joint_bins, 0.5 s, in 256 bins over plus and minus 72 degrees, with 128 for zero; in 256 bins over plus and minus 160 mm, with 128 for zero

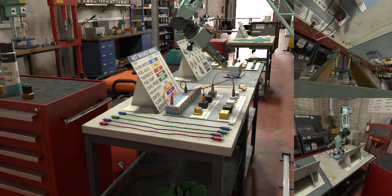R joints 35 38 95 -49 70 -47, 516 -626 1045, -53 -49 -69, 65 -76 4, 26. Torso joints 46. Base. Camera 231 980 1315, 40 -87 -28, -91 -41 -3

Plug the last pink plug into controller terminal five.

135 119 159 87 98 135 37 128 128 128 128
